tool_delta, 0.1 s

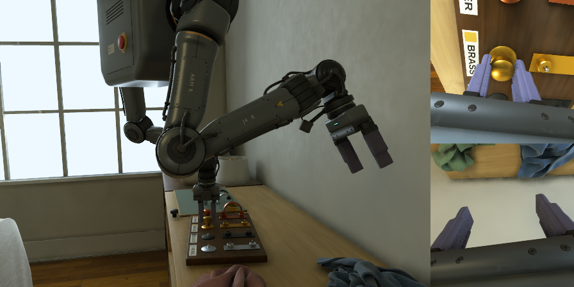R 329 121 715, 39 90 -20, -15 27 95, 94. L -39 389 1199, 0 100 0, 100 0 -5, 33. Base. Camera 448, 0 9 100, 100 3 0

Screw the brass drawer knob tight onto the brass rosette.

R500499500500500500500 L498500499500500553467 B500500500
